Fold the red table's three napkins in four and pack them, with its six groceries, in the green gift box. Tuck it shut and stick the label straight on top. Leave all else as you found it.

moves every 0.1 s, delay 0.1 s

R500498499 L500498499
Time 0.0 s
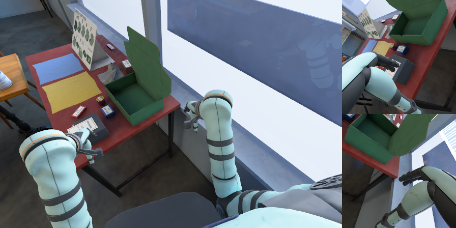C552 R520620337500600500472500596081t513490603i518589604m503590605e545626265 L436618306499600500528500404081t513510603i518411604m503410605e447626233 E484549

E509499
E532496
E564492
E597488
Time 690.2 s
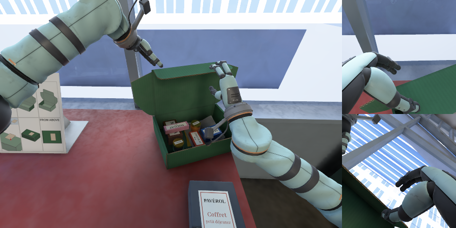C538 R530550353477514596497401513051t513508604i518571606m504571605e599594270 L487544372566575503529479406070t513502604i518419606m504419606e421537295 E502524

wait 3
L499499499
hold
hold
R506499499497499501500t500499500i500501500m500501500 L497496498501500499500t500498500
R513500499494497503500t500493500i500507500m500507500 L493494497502499497500t500492500i500506500m500506500
R519502498492496505500t500487500i500512500m500512500 L489492497503499496500t500487500i500511500m500511500
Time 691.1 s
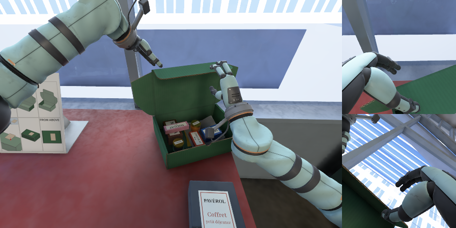C538 R531550353476515596498401515051t513508604i518571606m504571605e600593269 L487544372566575504529479406070t513502604i518419606m504419606e420537295 E502524

R523504498489495507500t500483499i500513500m500516500 L486491497503499495500t500487500i500511500m500511500
R524506499488495507500i500509500m500513500e522487487 L485492496503499494500t500488500i500511500m500512500
R524506499488495507500i500507499e522484487 L485494496503499494500t500496500i500509500m500505500
R524507500488495507500e521484486 L484495496504499494500t500497500i500504500m500506500
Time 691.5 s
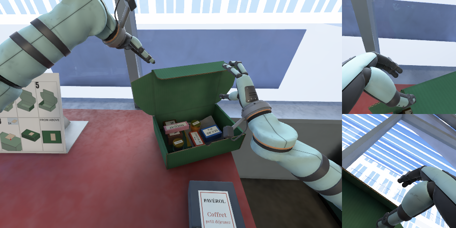C538 R539552353468525591504404528078t513494604i518584606m504584606e609589264 L482542372571570508529481406048t513490604i518429606m504429606e413538293 E502524

R523508500488495507500t500499500 L484497495504498494500t500501500m500501500
R523509501488495507500 L482499495504498493500t500491499i500505499m500505499e479508490
R522509502488495507500 L480502494505498492500t500499500i500502500m500502500
R522511503487495507500 L478504492505498492500t500495499i500505499m500503499
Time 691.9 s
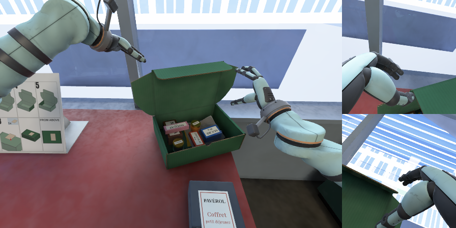C538 R550558353457539581512413548081t513489603i518589604m503589606e618582257 L474540370578561515530485406037t513485604i518436605m504435606e404541289 E502524

R522513504487495507500 L477506491505499491500t500502500i500499500m499500500
R522514505488495507500 L477508490506499491500
R522515507488495507500 L477510489506498491500
R521515508488495507500 L478511489505498491500
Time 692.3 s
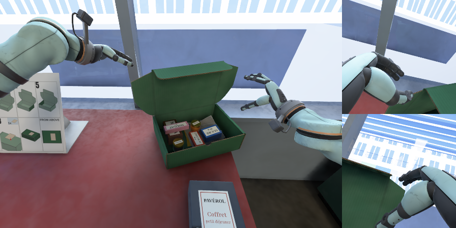C538 R560564355446548569517425565081t513490603i518589604m503589606e624574252 L465543367584549521531489405032t513483604i518438605m503438605e392548281 E502524

R519516508488495507500 L479512490505498491500
R517517508488495507500 L482512492505498491500
R515517507488495507500 L487511493506498491500
R513517507487495507500 L492511495506498492500
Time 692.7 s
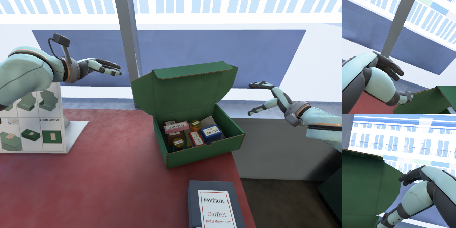C538 R568572359435552555518441578081t513490603i518589604m503589606e626564251 L456548363589535528533492406034t513484604i518437605m503437605e382554272 E502524

R511518508487495507500 L496511497505499492500
R509519509488495507500 L499511498504499493500
R508521509488495507500 L501512499504498494500
R507522509488495506500 L502512500504498494500
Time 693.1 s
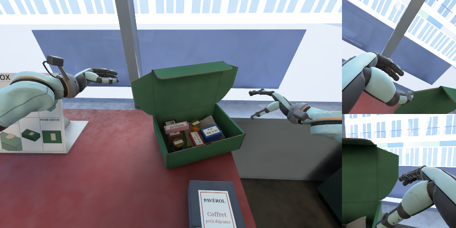C538 R572579362426553541518456588081t513490603i518589604m503589606e624552257 L454553362592524532534495406034t513484604i518437605m503437605e380561268 E502524

R506523509487495506500 L503511500504499494500
R506523509487495507500 L504511500504499494500
R505522508488495507500 L504511500504499494500
R504521507488495506500 L505509500504499493500
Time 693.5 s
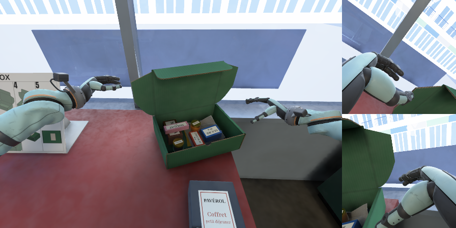C538 R575589366417551525514475596081t513490603i518589604m503589606e618549266 L455558363593514535536498407034t513484604i518437605m503437605e381572268 E502524

R503519506488495506500 L505508501503498494500e512525502
R501514503490496506500 L506506501503498495500
R499511500492497504500 L507503501503499496500
R498510499496498502500 L508501502
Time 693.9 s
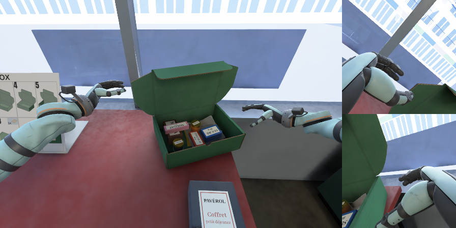C538 R577599369410544508507496600081t513490603i518589604m503589606e610554275 L458563364593502538538500407034t513484604i518437605m503437605e386584267 E502524

R496508498 L510499503
R493507497 L512500503
R491506497 L514500504
R490505496 L516499505
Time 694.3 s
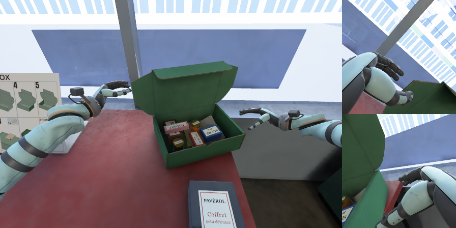C538 R575604369410542505505500600081t513490603i518589604m503589606e608557277 L462563366593500538538500407034t513484604i518437605m503437605e390588270 E502524

R490504495 L516499505
R491502494 L513499504
R492500495 L509499503
L505498501
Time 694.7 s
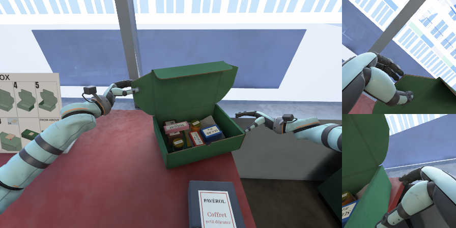C538 R571606368410542505505500600081t513490603i518589604m503589606e609557276 L469564368593500538538500407034t513484604i518437605m503437605e396590274 E502524

hold
hold
Lt500498500i500502500m500503500
Lt500496500i500504500m500505500
Li500504500
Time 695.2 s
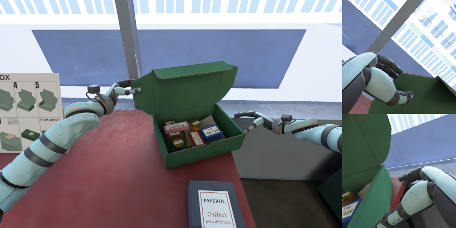C538 R570606367410542505505500600081t513490603i518589604m503589606e609557276 L470564369592500538538500408032t513483604i518438605m503438605e398590275 E502524

Lt500496500i500504500m500505500
Lt500497500i500504500m500505500
Lt500497500i500504500m500505500
Lt500497500i500504500m500505500
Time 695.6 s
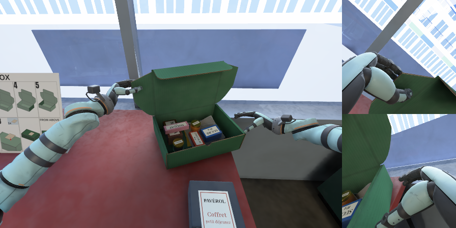C538 R570606367410542505505500600081t513490603i518589604m503589606e609557276 L470564369592500538538500408023t513479604i517443605m503445605e398590275 E502524

Lt500497500i500504500m500505500
Lt500497500i500504500m500505500
Lt500497500i500504500m500505500
Lt500496500i500505500m500505500
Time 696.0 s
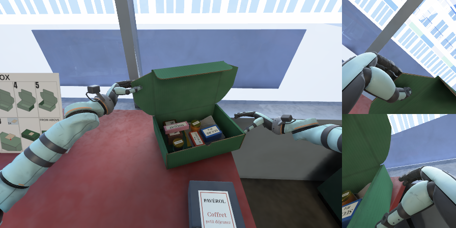C538 R570606367410542505505500600081t513490603i518589604m503589606e609557276 L470564369592500538538500408014t513476604i517448605m503450605e398590275 E502524

Li500505500m500505500
Lt500496500i500505500m500505500
Lt500496500i500505500m500504500
Lt500496500i500505500
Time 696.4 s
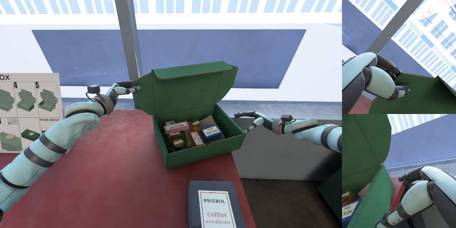C538 R570606367410542505505500600081t513490603i518589604m503589606e609557276 L470564369592500538538500408005t513472604i517453605m503456606e398590275 E502524

Lt499496500i500505500
Lt500495498i500504498m501503498
Lt502483493i499511494m501508496
Lt504472485i498517489m501512493
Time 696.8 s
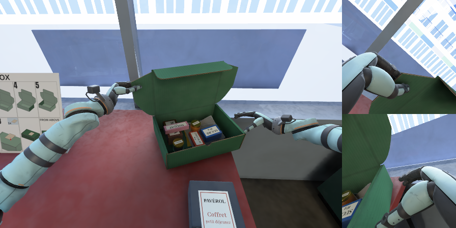C538 R570606367410542505505500600081t513490603i518589604m503589606e609557276 L470564369592500538538500408000t513470604i518457605m503457606e398590275 E502524

Lt504470483i498518489m501512493
Lt504470484m501512493
Lt504471484i498518490m500513493
hold
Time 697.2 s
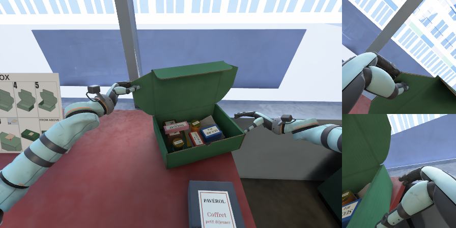C538 R570606367410542505505500600081t513490603i518589604m503589606e609557276 L470564369592500538538500408000t513468603i518458604m503458605e398590275 E502524

R499498498
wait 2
R497498498
R494498497
R492498496
R491498495 L499498499500501499500
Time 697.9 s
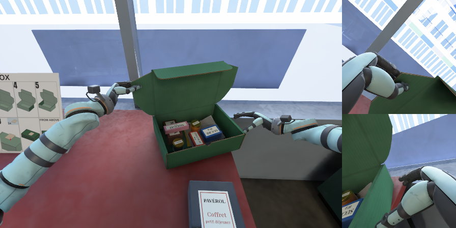C538 R569606367410542505505500600081t513490603i518589604m503589606e609557275 L470564369592500538538500408000t513468603i517458604m503458606e398591275 E502524

R492498493 L499499500500503499500
R493498491 L498499502500504500500
R493498489 L497498504500504501500
R493498489 L496498506500504500500
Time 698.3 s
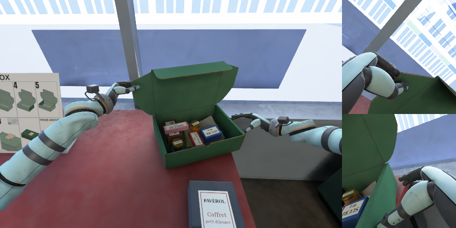C538 R566606364410542505505500600081t512489603i518589604m503589606e611556274 L470564370594500535535500406000t513468603i517458604m503458606e396587275 E502524

R493498489 L497499505500505500500
R493498489 L497499504500505500500
R493498490t502501501 L498499504499504500500
R493498491 L498499504499504500500
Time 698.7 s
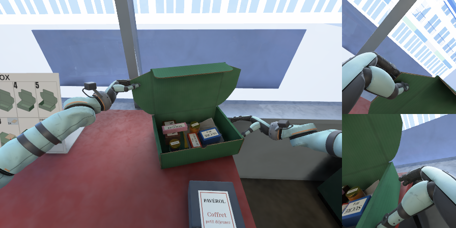C538 R564606360410543505505500600081t512489603i518589604m503589606e614555271 L469564372596500528528501404000t513468603i517458604m503458605e392577277 E502524

R492499491 L499499504500505500500
R492499491t503502501 L498499505500504500500m502513492
R493498491 L497499505500504500500
R493498491t503502501 L498499504500504501500
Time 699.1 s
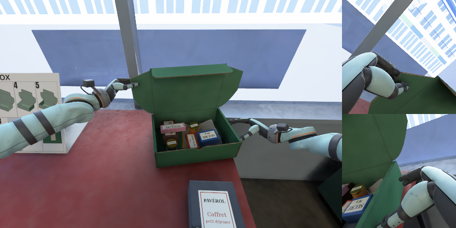C538 R561606356410542504505500600081t512488603i518589604m503589606e616554269 L468564375598499522522500402000t513468603i517458604m503458605e391562281 E502524

R492498490t503502501 L498499504499504501500
R492498490 L498499504499504500500
R492498491 L498499504500504500500
R492499491 L499499504500504501500
